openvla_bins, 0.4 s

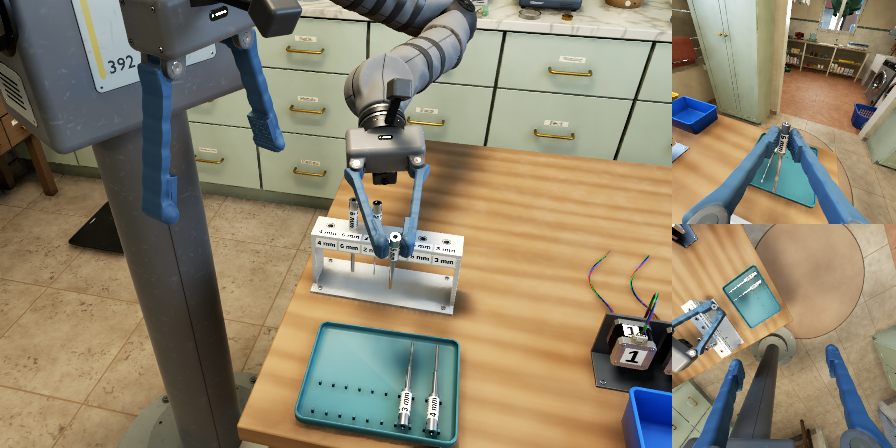R -104 -49 502, 0 80 60, -55 50 -66, 124. L 67 22 656, 3 85 -53, -100 5 1, 11. Camera 590, -1 -80 -60

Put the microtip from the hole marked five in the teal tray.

128 128 128 128 128 128 255 117 155 124 185 136 129 0
